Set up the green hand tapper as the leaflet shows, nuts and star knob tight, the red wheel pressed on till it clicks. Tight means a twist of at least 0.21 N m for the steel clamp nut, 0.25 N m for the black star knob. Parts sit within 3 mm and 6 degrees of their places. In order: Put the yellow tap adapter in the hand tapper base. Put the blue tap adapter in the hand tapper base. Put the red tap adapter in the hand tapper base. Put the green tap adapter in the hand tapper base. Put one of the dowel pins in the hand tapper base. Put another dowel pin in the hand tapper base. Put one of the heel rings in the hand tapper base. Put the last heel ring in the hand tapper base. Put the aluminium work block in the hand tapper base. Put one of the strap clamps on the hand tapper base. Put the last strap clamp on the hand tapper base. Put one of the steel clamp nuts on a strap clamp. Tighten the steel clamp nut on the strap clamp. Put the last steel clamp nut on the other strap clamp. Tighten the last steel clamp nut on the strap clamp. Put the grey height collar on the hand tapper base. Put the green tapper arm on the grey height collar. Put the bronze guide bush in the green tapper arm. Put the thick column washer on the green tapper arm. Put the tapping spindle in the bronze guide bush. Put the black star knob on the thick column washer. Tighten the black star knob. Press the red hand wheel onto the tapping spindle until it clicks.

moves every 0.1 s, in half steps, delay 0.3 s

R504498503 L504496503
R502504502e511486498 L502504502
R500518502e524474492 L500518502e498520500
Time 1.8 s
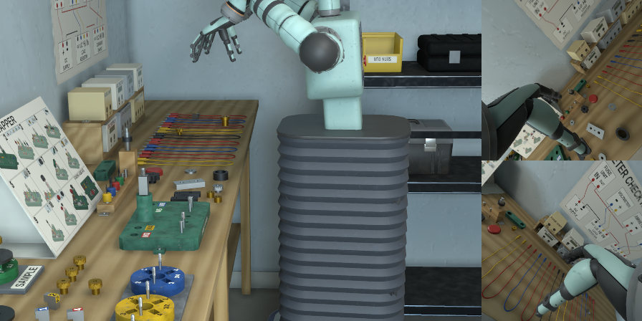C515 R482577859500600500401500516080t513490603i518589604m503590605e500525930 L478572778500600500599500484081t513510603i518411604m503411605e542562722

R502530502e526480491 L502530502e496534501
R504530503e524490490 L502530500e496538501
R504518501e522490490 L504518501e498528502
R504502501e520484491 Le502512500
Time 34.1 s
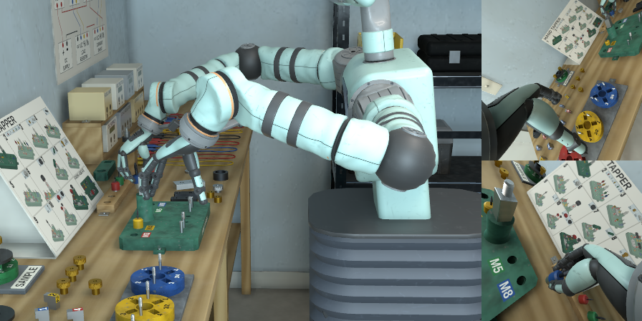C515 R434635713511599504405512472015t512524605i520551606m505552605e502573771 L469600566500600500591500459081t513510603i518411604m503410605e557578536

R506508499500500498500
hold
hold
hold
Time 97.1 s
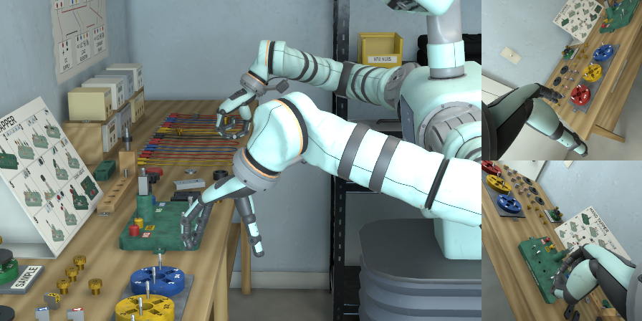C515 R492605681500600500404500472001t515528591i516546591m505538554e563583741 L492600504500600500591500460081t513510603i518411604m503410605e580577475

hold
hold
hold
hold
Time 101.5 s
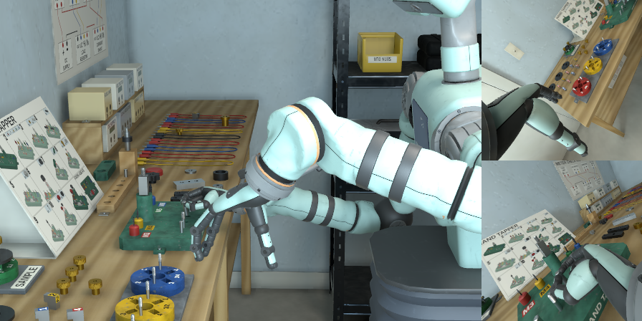C515 R462640673412518457456499590001t515528591i516546591m505538554e581651683 L495600498500600500592500460081t513510603i518411604m503410605e582578469

hold
hold
hold
R504500503501500496500
R505502505499500492500
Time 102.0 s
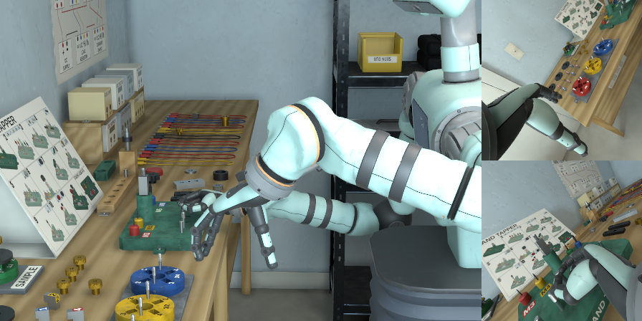C515 R461641673412517456456500590001t515528591i516546591m505538554e581651682 L495600498500600500592500460081t513510603i518411604m503410605e582578469

R504502509500500490500
R504502509500502490500
R505502507499502492500
R503502505501500494500
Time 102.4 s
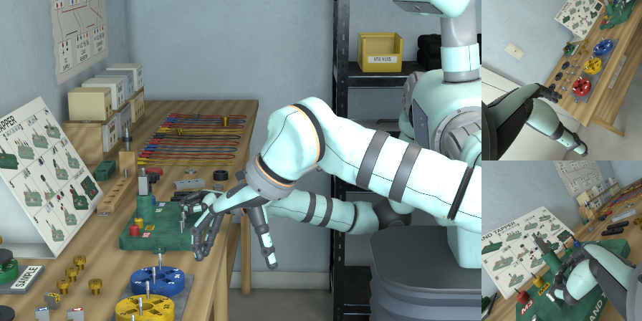C515 R461642674413522457456502590001t515528591i516546591m505538554e580650684 L495600498500600500592500460081t513510603i518411604m503410605e582578469

R502502502
R502502502
R504504503
R504506501
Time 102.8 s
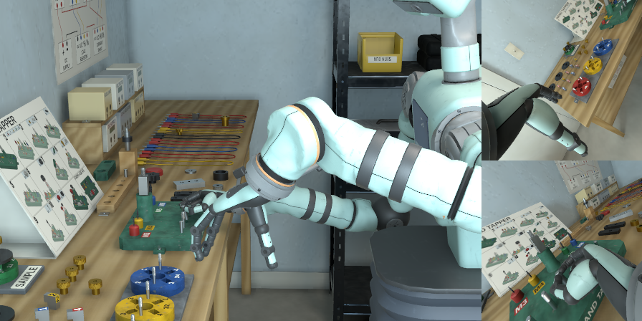C515 R462643675414526457457504590001t515528591i516546591m505538554e580650685 L495600498500600500591500460081t513510603i518411604m503410605e582578469

R500504500
R500500500
R500498500
R500500502
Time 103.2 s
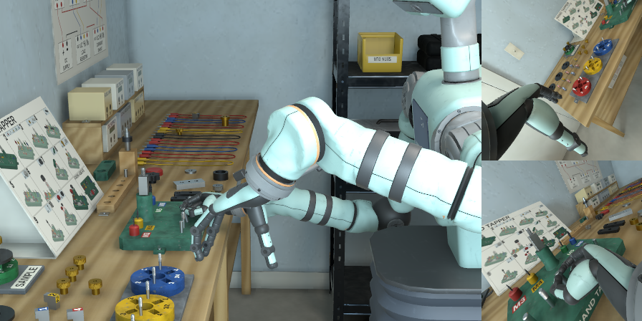C515 R461644675414526457457504590001t515528591i516546591m505538554e580650685 L495600498500600500592500460081t513510603i518411604m503410605e582578469

hold
hold
R506500503
R507502503
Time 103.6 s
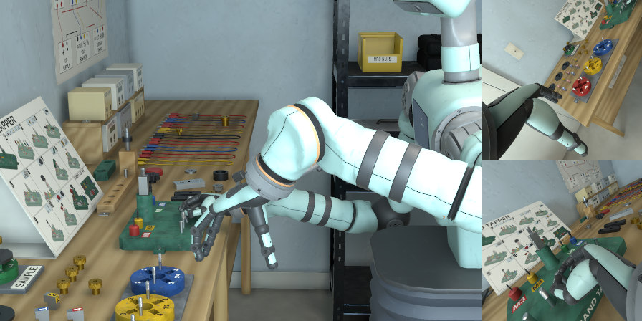C515 R461645675414526457457504590001t516528590i516546591m505538554e580650684 L495600498500600500592500460081t513510603i518411604m503410605e582577469

R507504503
R506504503
hold
R504500503
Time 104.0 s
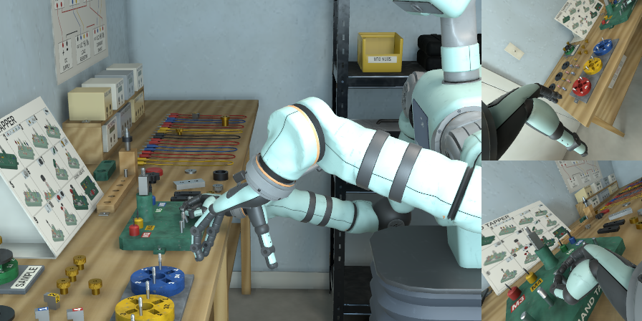C515 R462645675414526457456504590001t516528590i516546591m505538554e581650684 L495600498500600500592500460081t513510603i518411604m503410605e582577469

hold
Rt499504499i501496498
hold
hold
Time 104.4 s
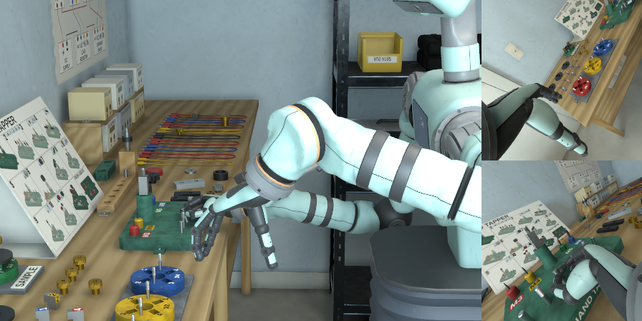C515 R462646675414526457457504590001t516528590i516546591m505538554e581650685 L495600498500600500592500460081t513510603i518411604m503410605e582577469

R502492500
R502484500e494496511
R498478500e492494513
R496480501e489496504
